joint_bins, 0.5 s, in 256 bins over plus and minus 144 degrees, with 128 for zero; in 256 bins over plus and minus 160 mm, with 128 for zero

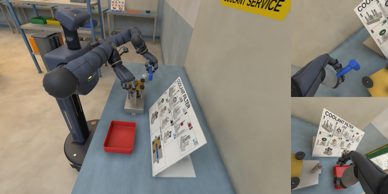R joints 127 44 -95 130 89 -103 108, 416 -166 1055, 0 0 -100, 89 -46 0, 38, tips 15 20 124, 24 73 125, 6 73 125, -10 40 66, -21 39 60. L joints 112 38 -90 115 75 -90 83, 510 109 1033, 0 0 -100, -99 -11 0, 11, tips 16 -32 124, 23 -58 126, 7 -58 126, -10 -43 56, -22 -41 51. Torso joints 591. Base. Camera 571 -768 1497, -7 78 -62, 99 14 6

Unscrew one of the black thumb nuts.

130 112 127 125 131 133 138 101 128 128 128 128 128 128 128 128 128 128 128 128 128 128 128 121 138 123 128 119 138 121 0 128 128 128 128 128 128 128 128 128 128 128 128 128 128 128 128 128 128 128
